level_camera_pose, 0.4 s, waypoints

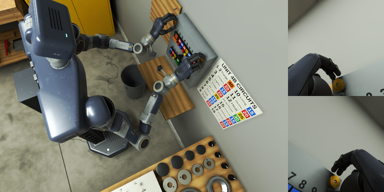R 297 655 475, 91 0 41, -2 -100 4, 36, tips 15 22 124, 23 72 125, 6 73 125, -10 41 63, -22 40 56. L 185 655 716, 91 1 42, 8 98 -20, 36, tips 15 -21 125, 24 -73 125, 6 -72 125, -10 -41 63, -22 -40 57. Base. Camera 1989, 3 92 39, 100 -3 0
R574664369591500541498400504036t500500500i500500500m500500500r500500500l500500500 L546664429591501542508598480036t500500500i500500500m500500500r500500500l500500500 B500500500

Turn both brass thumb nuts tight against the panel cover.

R574664368591500542470431566036r500500503l500500503 L547664429591501542536548420036r500500503l500500501
